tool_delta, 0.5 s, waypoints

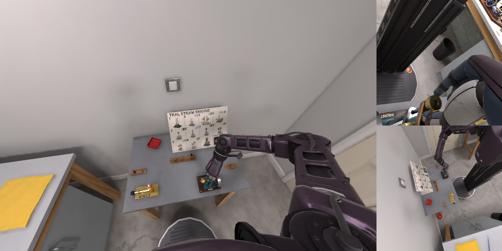R 128 639 229, 0 100 0, -53 0 -85, 13, tips 13 21 104, 13 58 106, 5 36 63, -8 34 55, -18 33 50. Base. Camera 830, 0 75 66, 100 0 0

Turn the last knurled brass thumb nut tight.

R502499500500500500492t500505500i500493499m500500500r500500499l500500499 B500500500
